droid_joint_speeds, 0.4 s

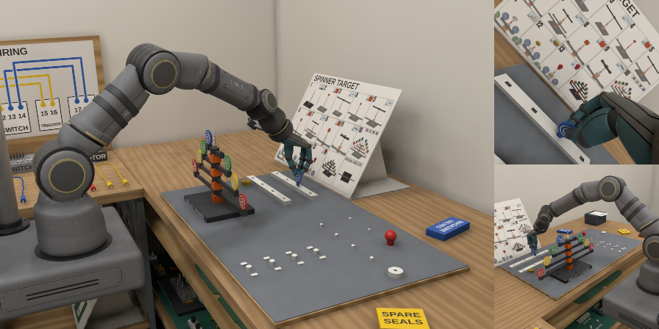R joints -2 41 16 78 -37 29 38, 639 119 63, 0 0 -100, 100 0 0, 0, tips 13 33 104, 20 45 105, 5 45 105. Torso joints 492. Base. Camera -5 -1045 487, 38 88 -29, 91 -41 -4

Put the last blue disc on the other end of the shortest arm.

[0.14, -0.47, 0.12, 0.35, 0.16, 0.11, -0.12, 1.00, 0.000, 0.000, 0.000, 0.000, 0.000, 0.000, 0.000, 0.000, 0.000, 0.000, 0.000, 0.000, 0.000]
